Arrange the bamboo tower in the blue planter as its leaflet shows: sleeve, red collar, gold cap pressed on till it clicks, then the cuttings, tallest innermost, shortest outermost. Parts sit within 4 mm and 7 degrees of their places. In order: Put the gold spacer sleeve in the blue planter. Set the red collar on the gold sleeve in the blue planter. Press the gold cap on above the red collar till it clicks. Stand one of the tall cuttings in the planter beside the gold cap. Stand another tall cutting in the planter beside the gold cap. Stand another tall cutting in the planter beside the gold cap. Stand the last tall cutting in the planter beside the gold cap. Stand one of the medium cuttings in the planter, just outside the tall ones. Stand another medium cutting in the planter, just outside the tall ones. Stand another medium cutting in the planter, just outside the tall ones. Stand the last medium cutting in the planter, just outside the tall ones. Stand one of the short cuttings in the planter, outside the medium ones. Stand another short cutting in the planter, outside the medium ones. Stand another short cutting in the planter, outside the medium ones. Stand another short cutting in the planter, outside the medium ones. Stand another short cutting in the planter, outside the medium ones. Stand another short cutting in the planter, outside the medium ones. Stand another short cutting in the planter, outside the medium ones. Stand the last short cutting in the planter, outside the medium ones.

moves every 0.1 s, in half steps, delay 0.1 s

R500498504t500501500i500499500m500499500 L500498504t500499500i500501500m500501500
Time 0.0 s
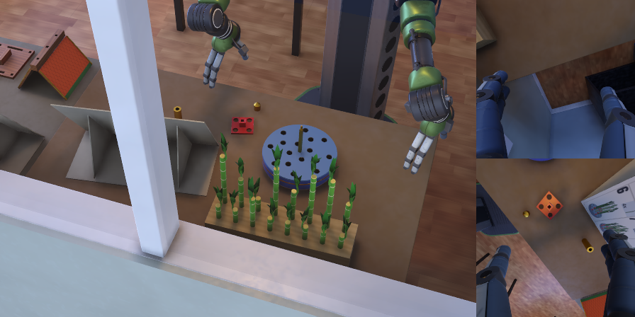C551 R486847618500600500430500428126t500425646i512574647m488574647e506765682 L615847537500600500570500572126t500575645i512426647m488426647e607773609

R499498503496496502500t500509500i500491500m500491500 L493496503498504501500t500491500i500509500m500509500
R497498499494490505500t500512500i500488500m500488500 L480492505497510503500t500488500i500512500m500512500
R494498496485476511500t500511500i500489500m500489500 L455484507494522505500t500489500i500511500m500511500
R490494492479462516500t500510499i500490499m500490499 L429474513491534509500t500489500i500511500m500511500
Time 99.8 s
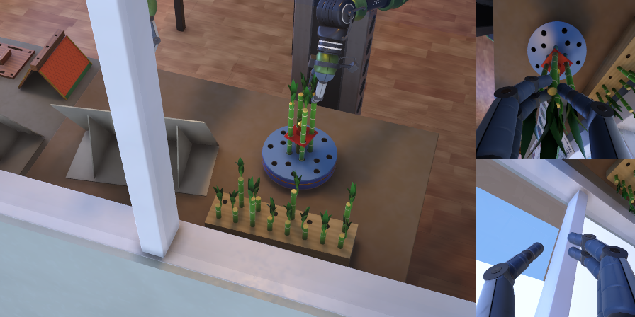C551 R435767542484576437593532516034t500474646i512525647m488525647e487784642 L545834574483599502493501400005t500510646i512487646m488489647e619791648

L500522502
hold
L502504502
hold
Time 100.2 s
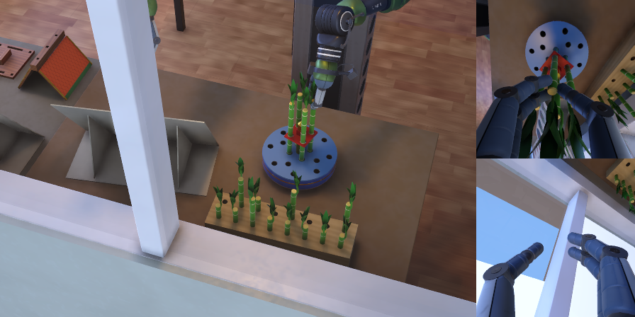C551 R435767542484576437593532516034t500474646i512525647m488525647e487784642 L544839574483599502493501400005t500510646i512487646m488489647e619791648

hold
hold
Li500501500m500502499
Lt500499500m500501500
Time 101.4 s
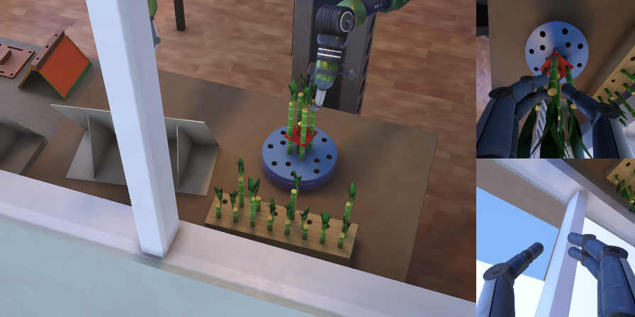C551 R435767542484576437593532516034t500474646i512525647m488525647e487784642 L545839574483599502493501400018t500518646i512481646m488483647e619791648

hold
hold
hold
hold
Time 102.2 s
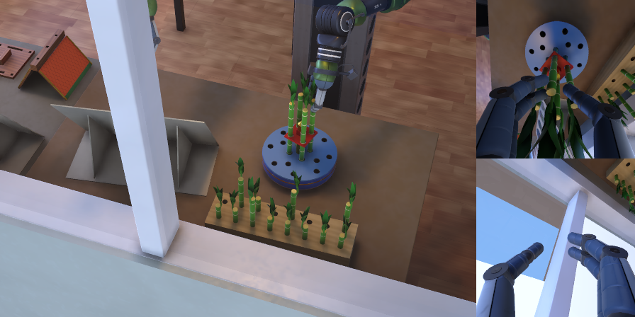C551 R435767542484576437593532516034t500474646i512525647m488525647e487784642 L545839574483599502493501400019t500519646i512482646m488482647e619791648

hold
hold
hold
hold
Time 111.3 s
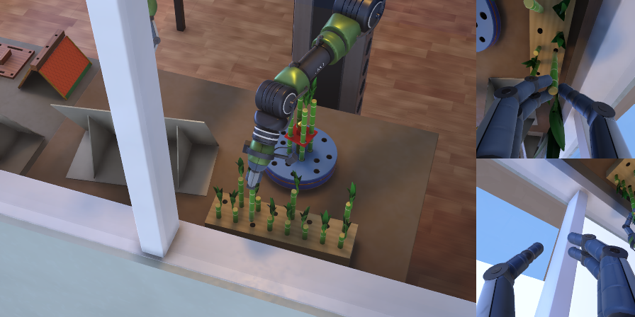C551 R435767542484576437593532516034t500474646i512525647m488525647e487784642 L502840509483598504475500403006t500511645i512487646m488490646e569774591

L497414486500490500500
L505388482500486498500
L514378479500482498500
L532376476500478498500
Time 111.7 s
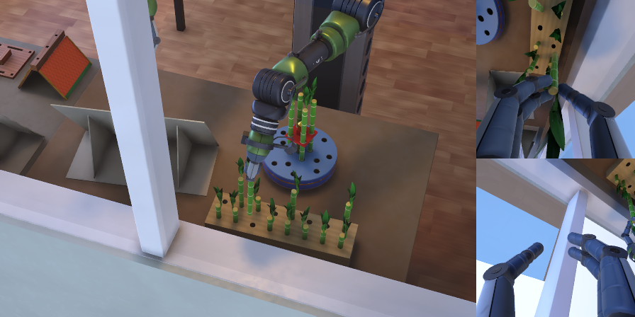C551 R435767542484576437593532516034t500474646i512525647m488525647e487784642 L501828506483598503481500402006t500511645i512487646m488490646e568773590

L552386474500474500500
L578408476500470500500
L599434483500468498500
L616468497502466498500
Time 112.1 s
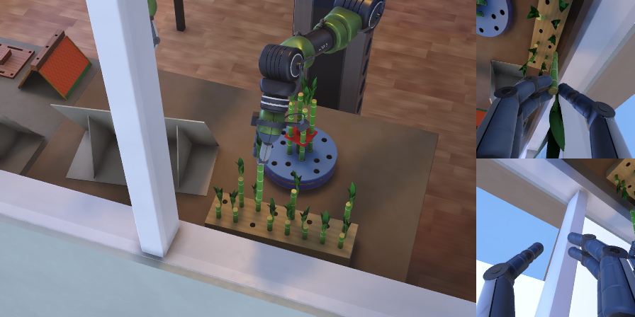C551 R435767542485576437593532516034t500474646i512525647m488525647e487784642 L508808502483598500495499400006t500511645i512487646m488490646e569772588

L623494513502464498500
L621518531502462498500
L614534550500462498500
L599546567500464498500
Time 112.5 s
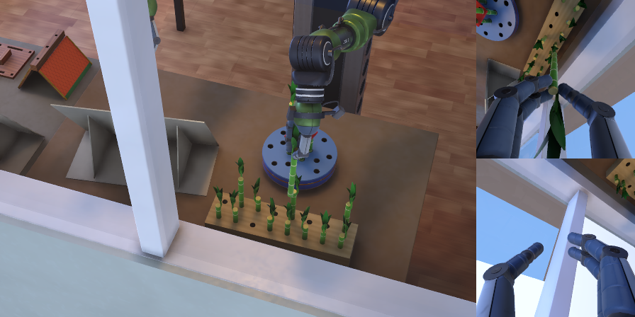C551 R435767542485576437593532516034t500474646i512525647m488525647e487784642 L529805502483599497516500401006t500511645i512487646m488490646e578778592

L584550580500466498500
L571548591500468498500
L562544600502468498500
L556538606502468498500
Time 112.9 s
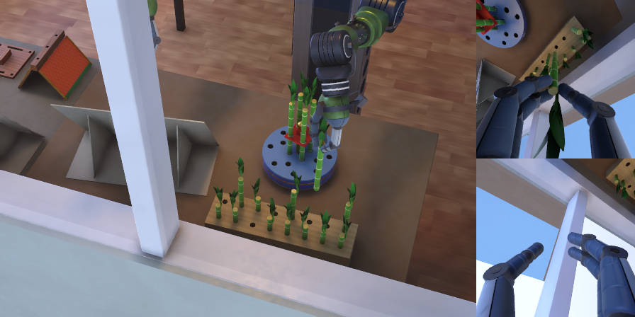C551 R435767542484576437593532516034t500474646i512525647m488525647e487784642 L544813514485599493537499407006t500511645i512487646m488490646e587787605

L552532610502470498500
L549528615502470498500
L545524617502470498500
L539522621500470500500
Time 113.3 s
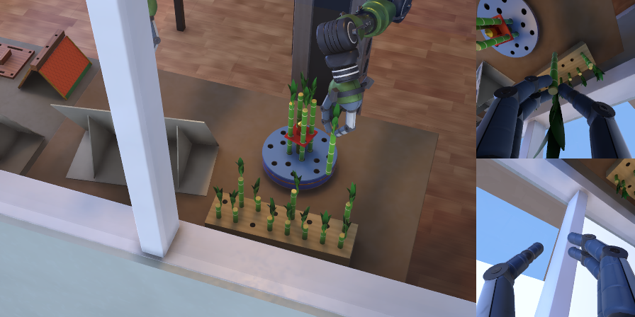C551 R435767542484576437593532516034t500474646i512525647m488525647e487784642 L554819533487599491553499415006t500511645i512487646m488490646e596792622

L537522624500472500500
L535526626500474500500
L533528626502474500500
L525536622502476500500
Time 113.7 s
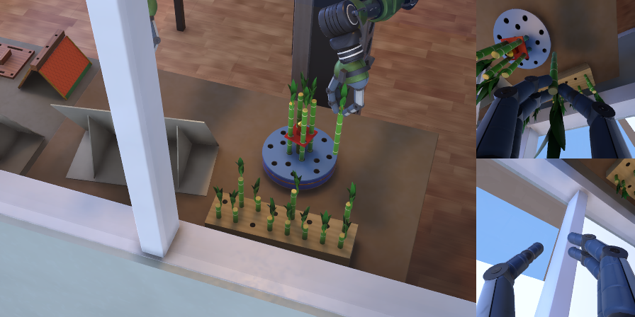C551 R435767542484576437593532516034t500474646i512525647m488525647e487784642 L560823554489599489567499426006t500511645i512487646m488490646e607793638

L517544615502480500500
L499552600502486500500
L482554584
L459554563502500500500
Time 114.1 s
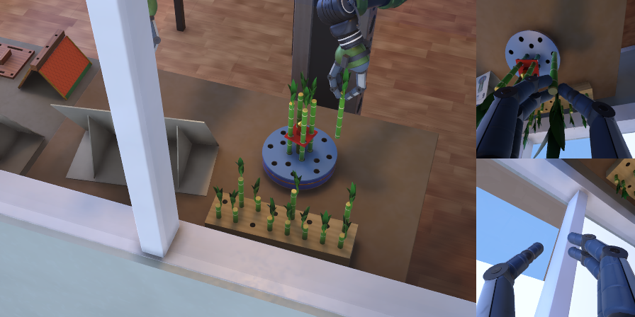C551 R435767542484576437593532516034t500474646i512525647m488525647e487784642 L563830574490599487576499435006t500511645i512487646m488490646e619791648

L440554551502506500500
L430546535502510500500
L432536525502512500500
L447524516
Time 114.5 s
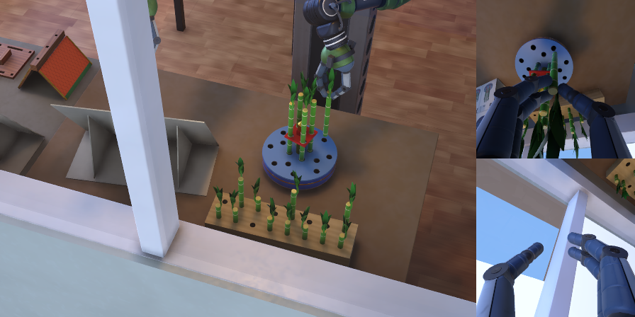C551 R435767542484576437593532516034t500474646i512525647m488525647e487784642 L555840583491599488575499434006t500511645i512487646m488490646e621791645

L463514511500506502500
L482506507500504502500
hold
L500500502
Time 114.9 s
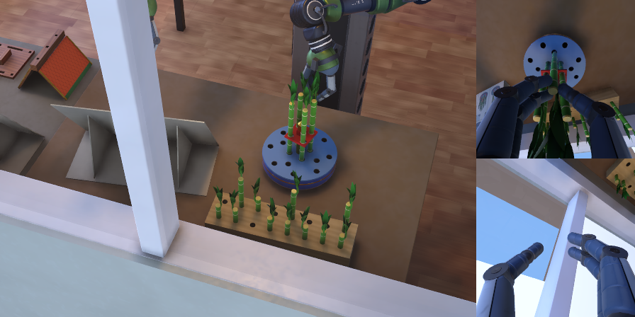C551 R435767542484576437593532516034t500474646i512525647m488525647e487784642 L547843585490599489572499431006t500511645i512487646m488490646e617792641

hold
hold
hold
hold
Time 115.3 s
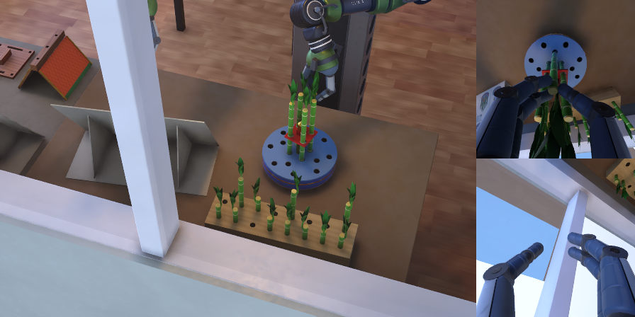C551 R435767542484576437593532516034t500474646i512525647m488525647e487784642 L547843585490599489572500430006t500511645i512487646m488490646e617792641

L500500500
hold
hold
L500500502
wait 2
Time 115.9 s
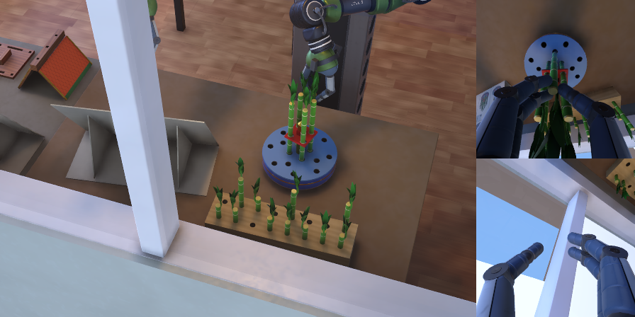C551 R435767542484576437593532516034t500474646i512525647m488525647e487784642 L546843585490599489572500430006t500511645i512487646m488490646e617792641

L502504502
L502512502
L502520502
L502528502
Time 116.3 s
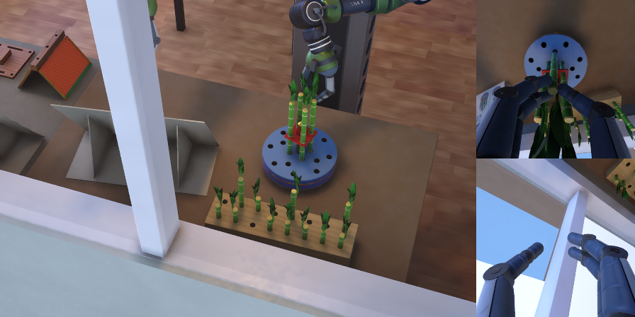C551 R435767542484576437593532516034t500474646i512525647m488525647e487784642 L546844585490599489572500430006t500511645i512487646m488490646e617792641

L502540502
L502550502
L500552502
L500546502498500500500
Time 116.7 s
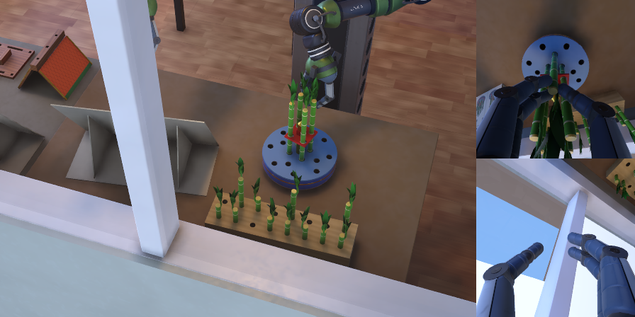C551 R435767542484576437593532516034t500474646i512525647m488525647e487784642 L547851585490599489572499430006t500511645i512487646m488490646e617792641

L500534502
L502522502
hold
L502504502
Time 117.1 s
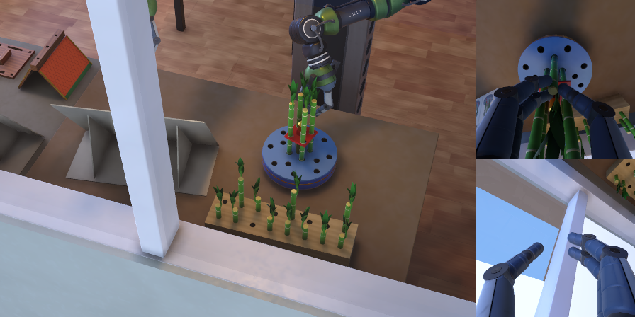C551 R435767542484576437593532516034t500474646i512525647m488525647e487784642 L546857585490599488572499430006t500511645i512487646m488490646e617792641

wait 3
Lm500501500
Lt500501500i500501500m500500501
Lt500502500i500498500m500498500
Lt500503500i500497500m500497500
Lt500504500i500495500m500495499
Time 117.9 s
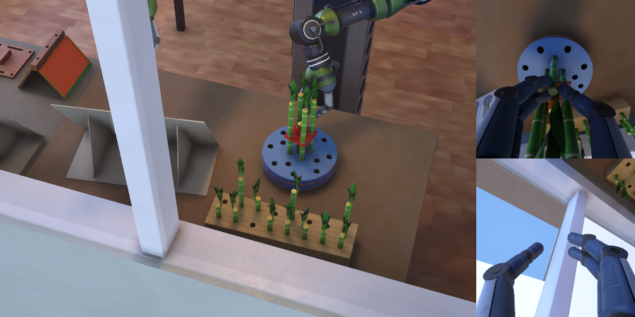C551 R435767542484576437593532516034t500474646i512525647m488525647e487784642 L546858585490599488572499430007t500512645i512487646m488490647e617792641

Lt500506500i500495500m500494500
Li500498500m500495500
hold
Lm500498500
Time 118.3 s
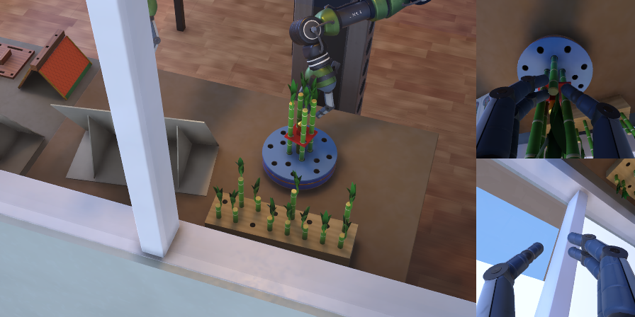C551 R435767542484576437593532516034t500474646i512525647m488525647e487784642 L546858585490599488572499430017t500518645i512482646m488484646e617792641

hold
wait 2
L507486508t500507500i500493500m500493500
L511474513
L517460519
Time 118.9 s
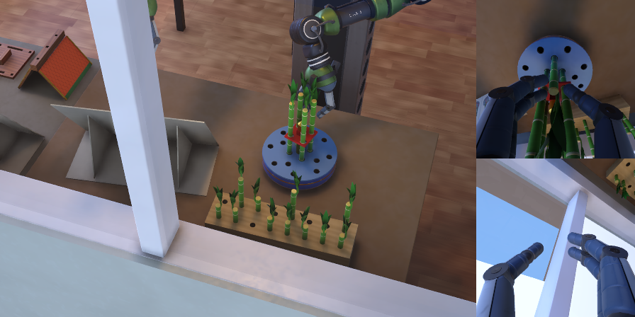C551 R435767542484576437593532516034t500474646i512525647m488525647e487784642 L547857585490599488572499430025t500522645i512480646m488480646e617792641

L522452522t500503500m500497500
L522446522
L520446521
L517454515500498500500
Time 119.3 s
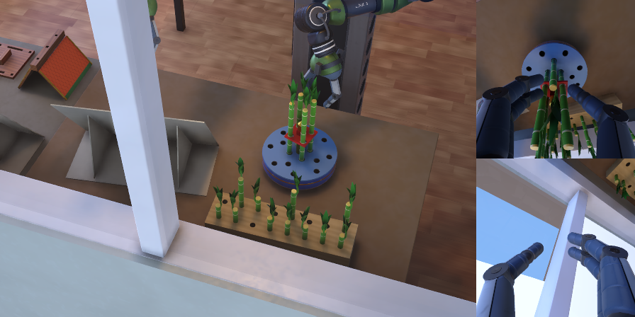C551 R435767542484576437593532516034t500474646i512525647m488525647e487784642 L550849589490599488572499430033t500526645i512475646m488475646e622791643

L519466513500496498500
L523480510502494498500
L527492508502492500500
L537506507502484502500
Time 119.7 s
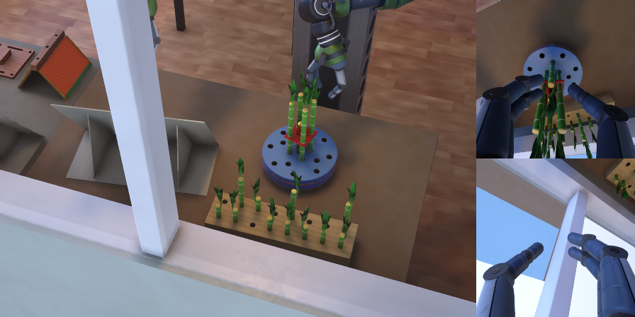C551 R435767542484576437593532516034t500474646i512525647m488525647e487784642 L553843591491599488573499432034t500526645i512475646m488475646e625790644

L549514508502474504500
L558526504503458508500
L562534497503442514500
L551534486501428520500
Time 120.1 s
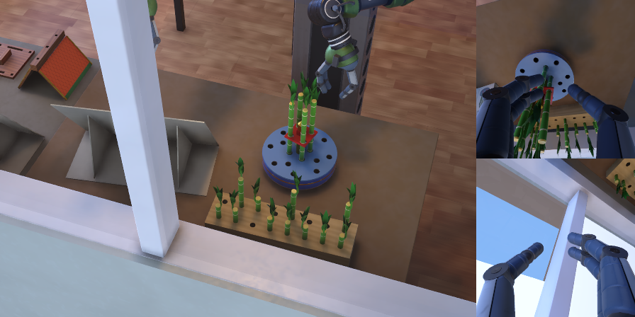C551 R435767542484576437593532516034t500474646i512525647m488525647e487784642 L562846591490599488584502446034t500526645i512475646m488475646e629789647

L538528475498422524500
L521518464496422524500
L513512455494422527500
L508504445492422527500
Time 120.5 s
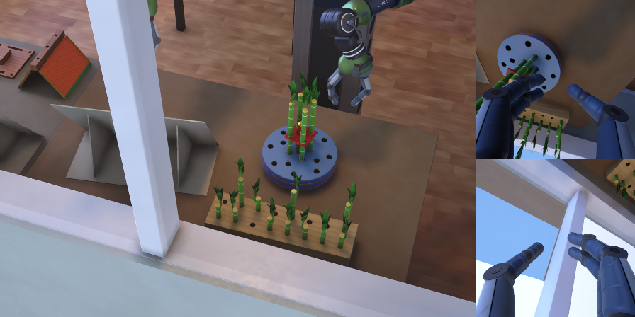C551 R435767542484576437593532516034t500474646i512525647m488525647e487784642 L568851586483597481598515488034t500526645i512475646m488475646e628788653

L507500439490422527500
L507496435490422525500
L507494431490422525500
L508492425492420523500
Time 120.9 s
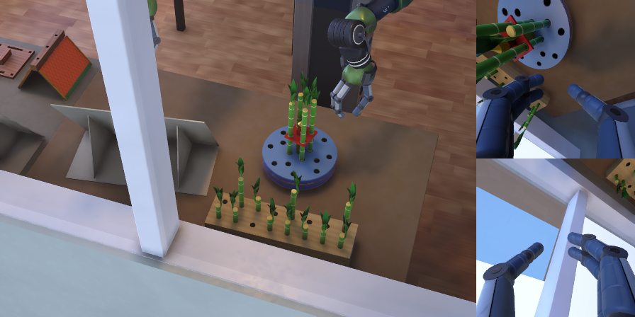C551 R435767542484576437593532516034t500474646i512525647m488525647e487784642 L569851575480592467590531532034t500526645i512475646m488475646e621789654

L510488421492420523500
L514486417492420523500
L518486416492422523500
L520484414492420523500
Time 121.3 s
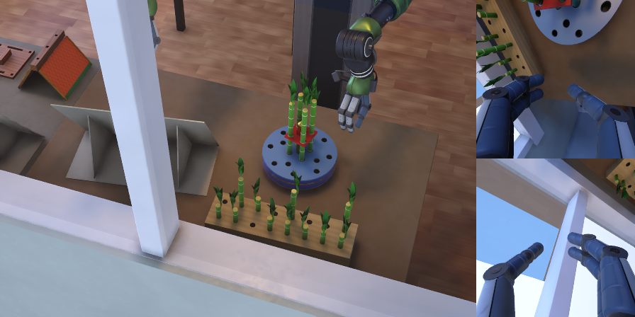C551 R435767542484576437593532516034t500474646i512525647m488525647e487784642 L570849561486588454560544566034t500526645i512475646m488475646e614791649

L522484414494420523500
L524482412496420522500
L524482412498420522500
L523480410498420522500
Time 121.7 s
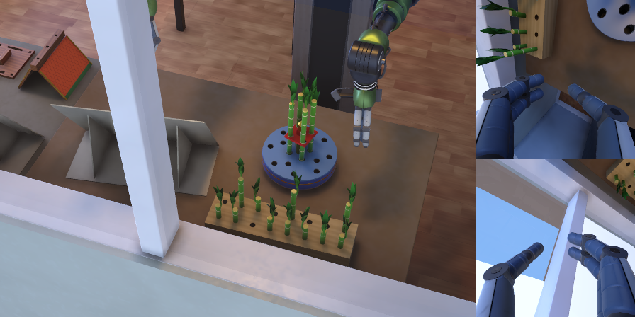C551 R435767542484576437593532516034t500474646i512525647m488525647e487784642 L574847545499585447517552584034t500526645i512475646m488475646e607793641

L522478412500420522500
L520476412502420524500
L516472413506422524500
L512470413508422525500
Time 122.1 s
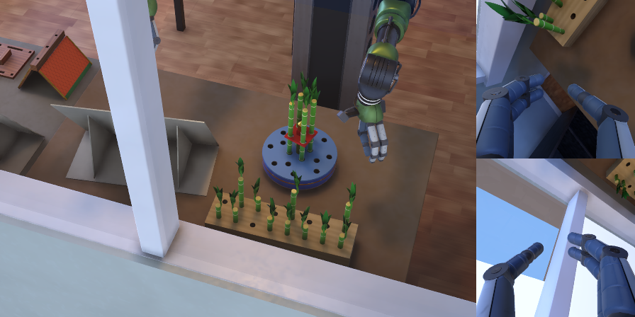C551 R435767542484576437593532516034t500474646i512525647m488525647e487784642 L578843530512586451469551581034t500526645i512475646m488475646e602793628

L508468415510422525500
L502468418512422527500
L496464422516424527500
L488462425520424527500
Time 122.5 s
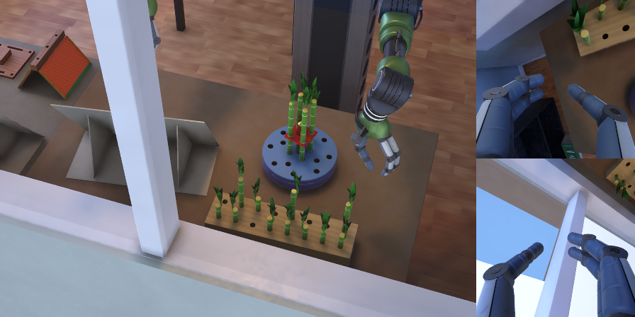C551 R435767542484576437593532516034t500474646i512525647m488525647e487784642 L579838515519591464429538559034t500526645i512475646m488475646e599790611

L483462431524426528500
L475462436526426528500
L468464442528428528500
L458470449530428528500
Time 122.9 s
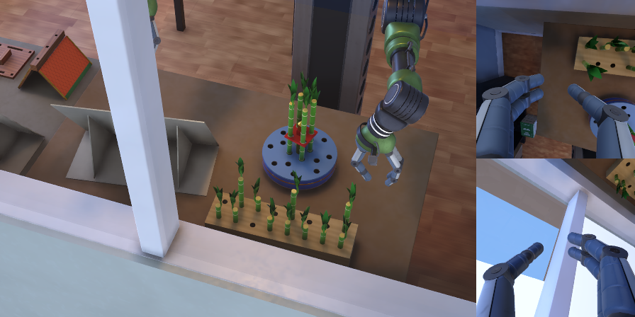C551 R435767542484576437593532516034t500474646i512525647m488525647e487784642 L576832503515598486405518525034t500526645i512475646m488475646e598783594

L453480455532432526500
L451492468532438522500
L454502477527448518500
L463510491521462512500
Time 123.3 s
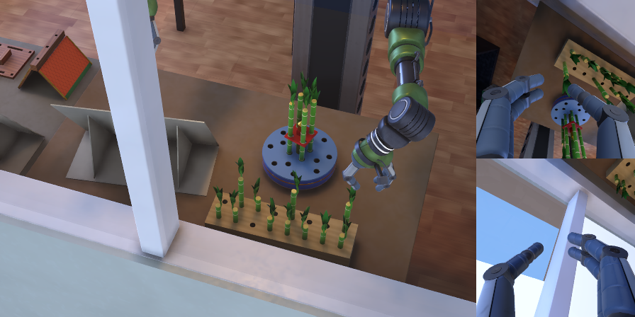C551 R435767542484576437593532516034t500474646i512525647m488525647e487784642 L568830496502600509401503488034t500526645i512475646m488475646e597775580

L476512498513474507500
L488508503506486504500
L494502502
hold
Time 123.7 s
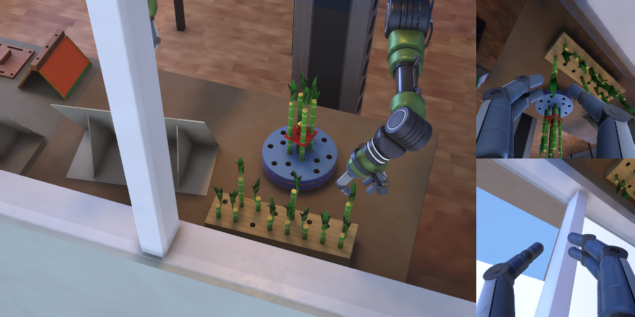C551 R435767542484576437593532516034t500474646i512525647m488525647e487784642 L563832495495598517404500473034t500526645i512475646m488475646e596772576

hold
hold
L502524502
L502550504
L501574508
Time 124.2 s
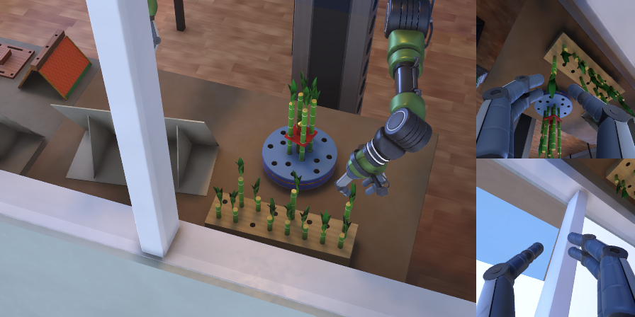C551 R435767542484576437593532516034t500474646i512525647m488525647e487784642 L563834495495598517404500473034t500526645i512475646m488475646e596772576

L499582512t500497500i500502500m500502500
L496582522t500498500i500501500m500501500
L492578531t500497500i500502500m500503500
L491566535t500496500i500504500m500505500
